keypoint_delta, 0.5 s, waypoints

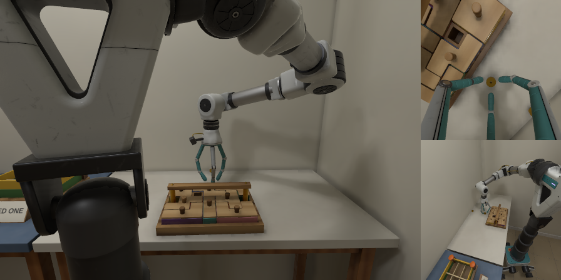R 2 342 750, 0 100 0, -10 0 99, 43, tips 0 -28 200, 24 14 199, -24 14 200. Base. Camera 382, 0 24 97, 100 1 0

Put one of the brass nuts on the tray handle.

R500525500498500519502500482t500510500i492496500m510494500 B500500500
